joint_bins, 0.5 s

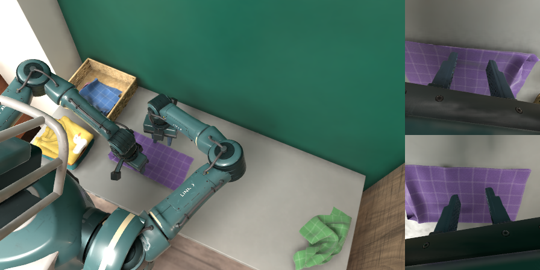R joints 96 27 -111 95 -84 72 54, 455 -97 865, -4 1 -100, 21 -98 -2, 40. L joints 91 5 -109 106 81 -71 93, 337 -52 845, 7 -3 -100, 18 98 -1, 46. Torso joints 371. Base. Camera -15 -396 1911, 46 15 -88, 39 -92 5

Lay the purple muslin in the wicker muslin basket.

123 106 129 103 134 131 160 94 121 115 128 111 128 124 160 108 127 128 128 128
